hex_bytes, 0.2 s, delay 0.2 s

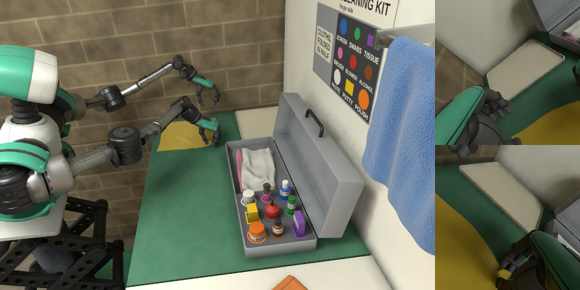R -94 692 1093, -2 100 2, 98 2 21, 12, tips 15 27 124, 21 55 125, 4 53 126, -13 47 121, -28 50 109. L -99 595 1262, 1 100 -2, -100 1 -5, 40, tips 15 -19 124, 21 -74 125, 4 -74 125, -13 -74 121, -27 -77 109. Base. Camera 707, -5 55 84, 100 10 0

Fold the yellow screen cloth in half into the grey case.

7FB800806800800800FFF8289427787F875B7BA7FF7C47C87FF800803800800800800800800800800800949800800800800800800800800800800800800800800800800800800
